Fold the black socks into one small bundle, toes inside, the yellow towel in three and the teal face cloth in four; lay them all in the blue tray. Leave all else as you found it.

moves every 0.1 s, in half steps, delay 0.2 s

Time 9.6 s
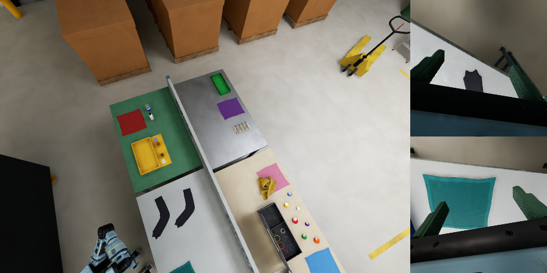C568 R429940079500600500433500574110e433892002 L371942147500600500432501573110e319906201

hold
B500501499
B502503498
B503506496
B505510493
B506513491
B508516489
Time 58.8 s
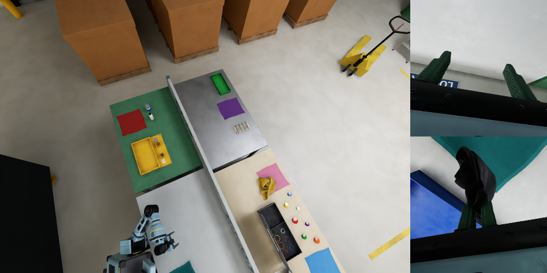C568 R492943057500600500518500598009e452920000 L458943181545587521457500590091e405913238

B507474497
B507476497
B506478498
B505481498
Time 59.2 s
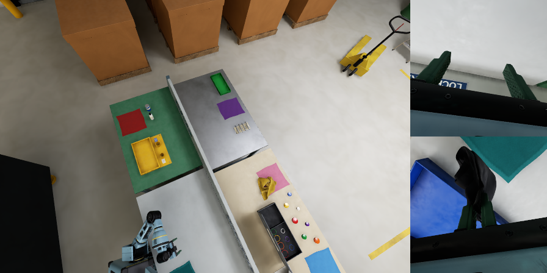C568 R497943042500600500519499598009e456920000 L465943167545587521458500591091e411913226

B504485498
B503488499
B502491499
B502493499
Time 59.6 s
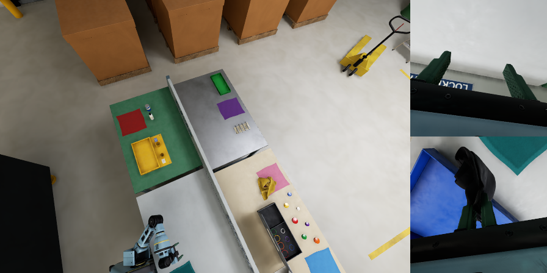C568 R500943034500600501519499598009e459920000 L469943159545587521459500591091e416913218

hold
hold
hold
hold
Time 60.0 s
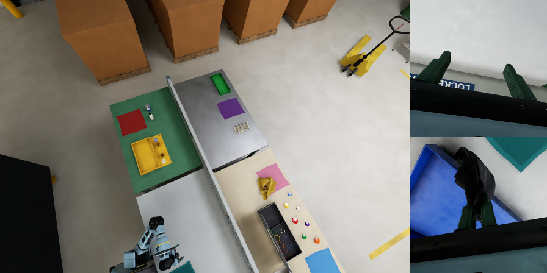C568 R501943031500600501520499598009e460920000 L470943156545587521459500591091e417913215

hold
hold
hold
hold
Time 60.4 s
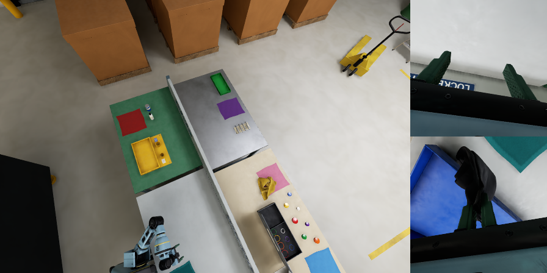C568 R501943032500600500520500598009e460920000 L470943157545587521459500591091e417913215

hold
hold
hold
hold
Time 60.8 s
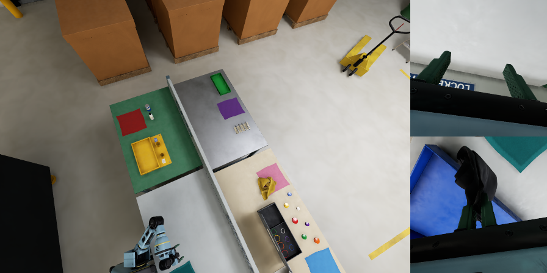C568 R501943032500600500520500598009e460920000 L470943157545587521459500591091e417913215

hold
hold
R494502499500492500500
R485506497500484500500
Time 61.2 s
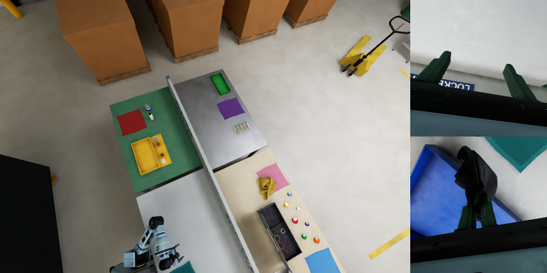C568 R501943032500600500520500598009e460920000 L470943157545587521459500591091e417913215

R474508492498474500500
R470510491498466500500
R468512491500464500500
R471512487500466500500
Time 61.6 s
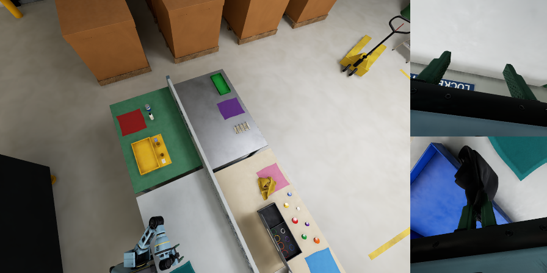C568 R497945031500600500505500600009e459921000 L470943157545587521459500591091e417913215

R489514470498474500500
R509518448498482502500
R526526430500490502500e472522466
R536536425504496501500e467522465
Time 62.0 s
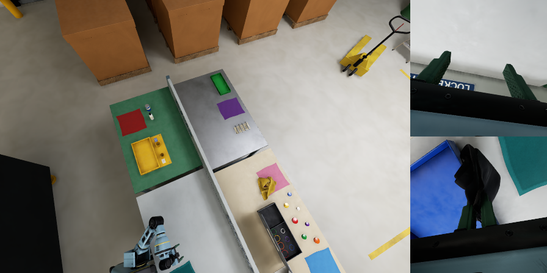C568 R493948026500600500483500598009e456925000 L470943157546587520459500591091e417913215

R528556440513500502500
R517576460519500505500
R513582469524500508500
R512578465526500508500
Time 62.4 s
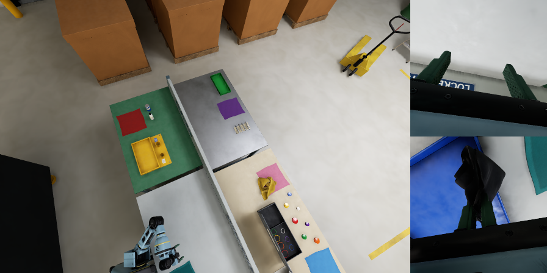C568 R499958012498600507481493598009e449931000 L470943157545587521459500591091e417913215

R515568457525500506500
R515558449523498506500
R517548446521498506500
R517544446517500505500
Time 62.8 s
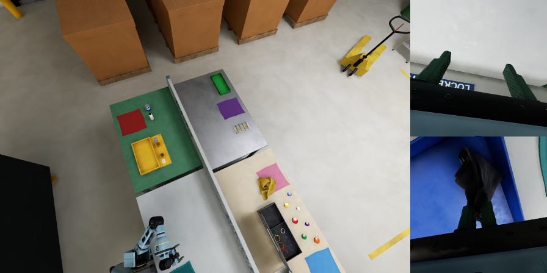C568 R502974003492597525481474595009e442939000 L470943157546587520459500591091e417913215

R515540449513500504500
R514536453511500502500
R510524466508500501500
R507514481504500501500
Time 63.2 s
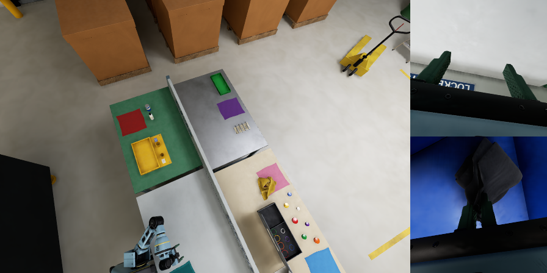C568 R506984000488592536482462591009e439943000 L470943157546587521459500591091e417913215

R506508489502500502500e505514503
R505508491502500502540e505524503
R501506494502500500540e498522500
R500502498502500500532e500506500
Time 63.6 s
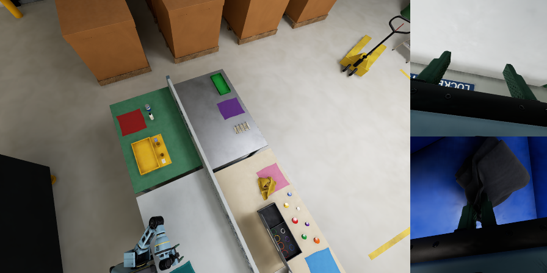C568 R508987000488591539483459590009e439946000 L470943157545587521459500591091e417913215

hold
R500498500
hold
hold
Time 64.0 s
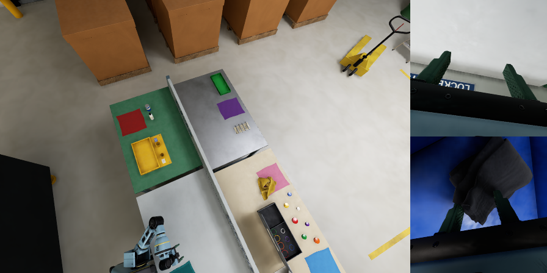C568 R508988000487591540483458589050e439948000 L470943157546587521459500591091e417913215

hold
R500490498491500497500
R501478496483500495500
R503466493474502492500
R503458493470502489500
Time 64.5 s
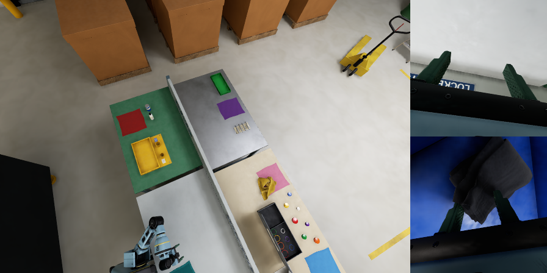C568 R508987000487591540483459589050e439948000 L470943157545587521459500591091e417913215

R503452493466500490500
R503450493466500490500
R502442498470500491500
R499434504477502494496
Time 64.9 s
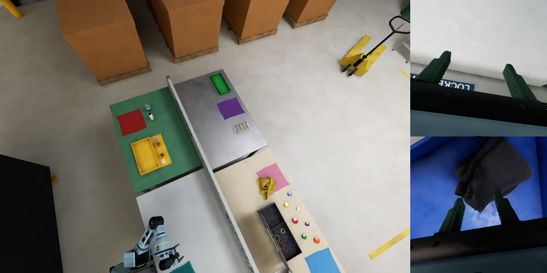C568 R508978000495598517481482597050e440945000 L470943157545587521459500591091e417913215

R491432520487504496500
R483440540495504497496e514476510
R471470564500508498500e507484505
R462502582501514496496e502494502
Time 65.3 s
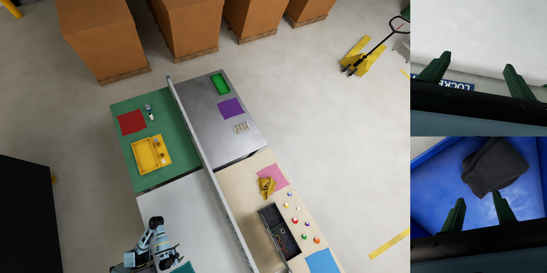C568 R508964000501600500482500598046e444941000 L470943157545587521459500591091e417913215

R457518591501518494500e505502503
R455520593501518494496e512500508
R456522595501516496500e521500515 L498500498
R456522595501516496496e528496521
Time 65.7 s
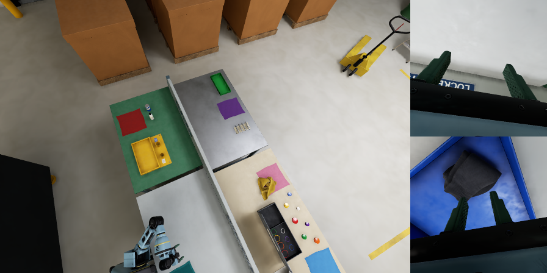C568 R500962003505600499492501600038e445939000 L470943157545587521459500591091e417913215

R456522595501518496500
R456522595503518493496
R455522593501518494500
R457520589501516496500
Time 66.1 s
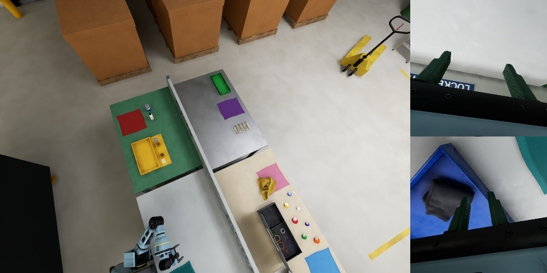C568 R490966023509600498505501600030e451938000 L470943157545587521459500591091e417912215

R466516573501514496500
R477512553502510498500
R486506527e513490516
Re501490504
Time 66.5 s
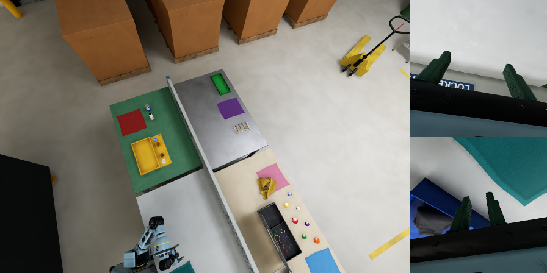C568 R481970042513599497517501599026e461938000 L470943157545587521459500591091e417912215

R500500500
hold
hold
hold
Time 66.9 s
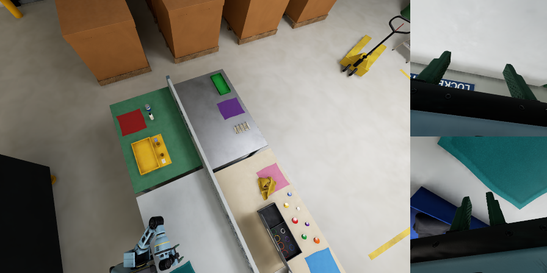C568 R479971045514599497519500598026e463936000 L470942157546587521459500591091e417912215

R500496500 L498498500
R500490500e503504504 L498490500e508508501
R500480500500500498500e505504507 L498480500e514508500
R500472500e503494508 L500472500e514496498
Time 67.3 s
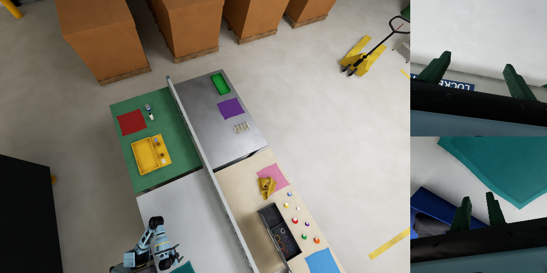C568 R480971045514599497518500598026e463936000 L469942157545587521459500591091e417912215

R500462500e501484506 L500464498500502498500e510486498
R500456500e499476506 L500456498e510478496
R500450500e499470508 L500450500e509472494
R500446500e499466508 L500444502e509468492
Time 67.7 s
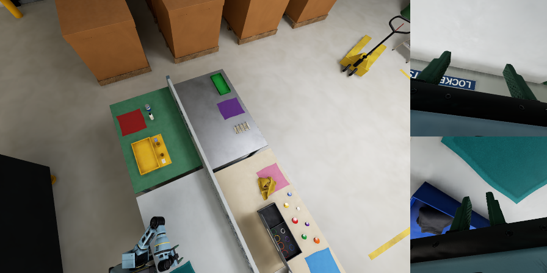C568 R479963045514599497518500598026e464935000 L469935156547586520460501591091e420912215

R500452500e499466506 L500452500e505468493
R500458500e499468504 L500458500e503468495
R500458500e497468505 L500458500e501468496
R500456500e496464503 L500456500e501466496
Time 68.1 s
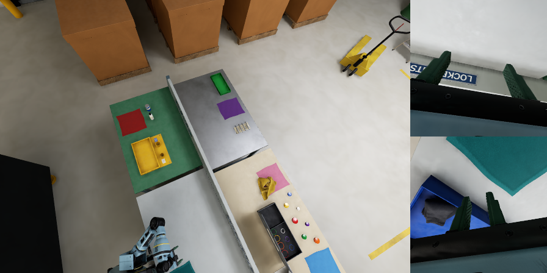C568 R479952045514599497518500598026e464928000 L469924156546586520460500591091e421905214

R500460500e496466503 L500460500e501466496
R500456500500502498500e496462503 L500456500e501464496
R500452500e496460503 L500452500e499460496
R500452500e494458503 L500452500e497460496
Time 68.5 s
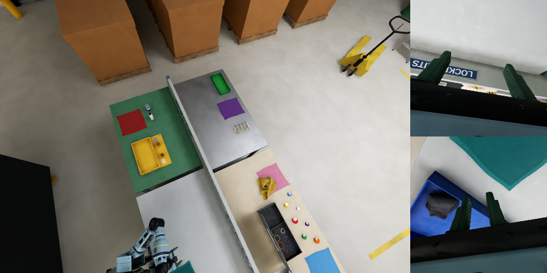C568 R479944045514599497518500598026e463920000 L469916157546586520459501591091e422898213

R500454500e494458501 L500454500e497460496
R500454500e492458501 L498454500e495460497
R500456500e492458499 L498456500500500498500e493458497
R500456500e490456500 L500456500e493458497
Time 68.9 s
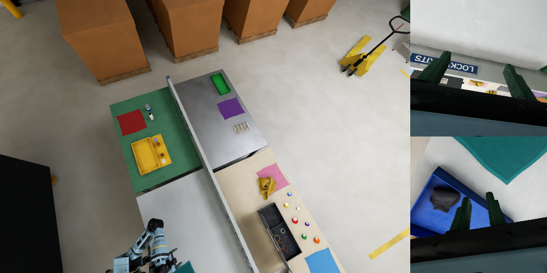C568 R479932045515599497519500598026e462911000 L469904157546586520460500591091e421889212

R500454500e488456500 L500456500e493456495
R500454500502500498500e486454500 L498454498e491454495
R498454500e486452500 L498454498e489454494
R500460500e486458500 L500460500e489460494
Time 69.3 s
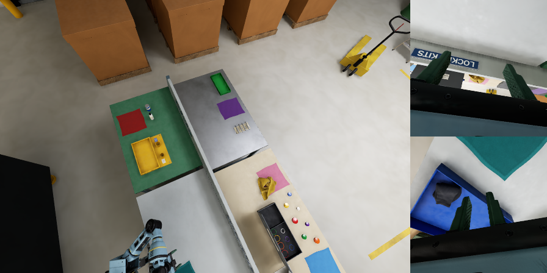C568 R479922045515599497519500598026e460901000 L469894156547586520459501591091e420880211

R500464500e484460503 L500464500e489464494
R500462502e482458503 L500462500e484460493
R500466500500500502500e480458503 L502466500e483462493
R500478500e478464502 L502478500500500502500e481470493
